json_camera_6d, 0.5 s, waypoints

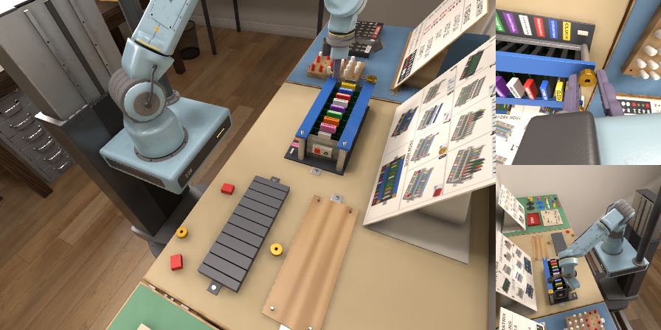R 247 -260 780, 12 65 75, 14 -76 63, 25. Base. Camera 567, -11 -64 -76
{"arm": {"position": [0.247, -0.260, 0.780], "rotation": [-0.983, -0.032, 0.183, 0.143, -0.759, 0.635], "gripper": 0.025}, "base": [0.000, 0.000, 0.000]}

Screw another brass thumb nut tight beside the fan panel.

{"arm": {"position": [0.247, -0.256, 0.778], "rotation": [-0.981, -0.034, 0.189, 0.149, -0.754, 0.640], "gripper": 0.040}, "base": [0.000, 0.000, -0.001]}
